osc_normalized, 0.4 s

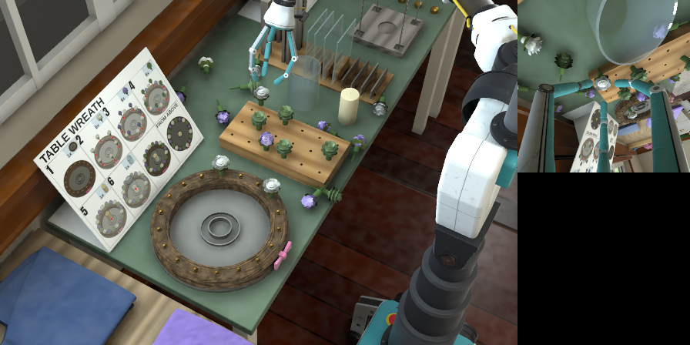R 644 -253 904, -3 47 -88, -59 71 39, 49, tips 0 -31 199, 27 15 199, -27 16 199. Base. Camera -75 914 2229, 33 -52 -78, -85 -53 -1

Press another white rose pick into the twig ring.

[-0.004, 0.034, -0.066, 0.000, 0.000, 0.000, 0.44, 0.000, 0.000, 0.000, 0.000, 0.000, 0.000, 0.000, 0.000, 0.000, 0.000, 0.000, 0.000]
